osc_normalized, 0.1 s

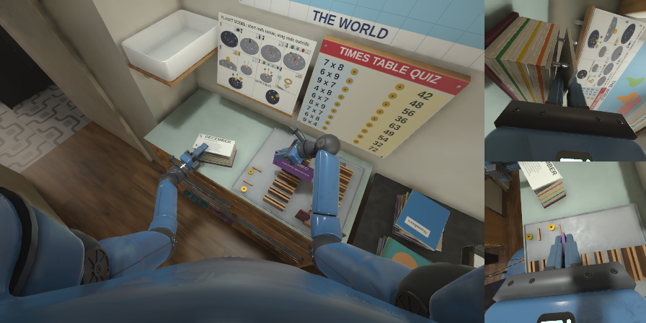R 566 -109 169, 30 57 -77, 88 -47 0, 8. L 621 223 104, 84 -55 0, -1 0 100, 14. Base. Camera 99 6 857, 52 4 -85, 8 -100 0

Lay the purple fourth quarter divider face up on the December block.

[-0.009, 0.033, 0.063, 0.027, 0.017, 0.000, 1.00, -0.017, -0.020, 0.006, 0.000, 0.000, 0.000, 0.71, 0.000, 0.000, 0.000]
